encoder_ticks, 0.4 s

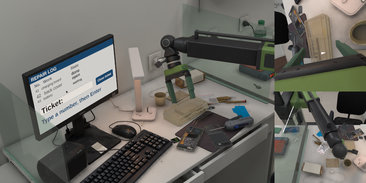R joints 66 278 24 -114 117, 425 -593 65, 17 52 -83, 9 -85 -52, 110. Torso joints 538. Camera 1571 524 1010, -54 -68 -49, -76 65 -5
2794,278,2324,753,3381,110,538

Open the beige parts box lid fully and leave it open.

2817,262,2374,808,3372,107,539
